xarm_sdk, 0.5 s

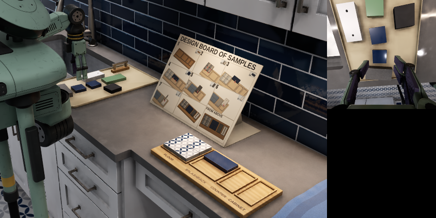R 510 332 1000, 0 0 -100, -9 -100 0, 64. Base. Camera -259 -1144 1681, 57 68 -46, 77 -63 3
arm.set_servo_cartesian([510.4, 332.1, 1000.0, -180.0, -0.1, -5.4])
arm.set_gripper_position(456)
base.move(0.0, 0.0, 0.0)

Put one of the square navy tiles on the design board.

arm.set_servo_cartesian([510.6, 339.5, 992.3, -179.8, -0.2, -5.4])
base.move(-0.1, 0.2, 0.0)
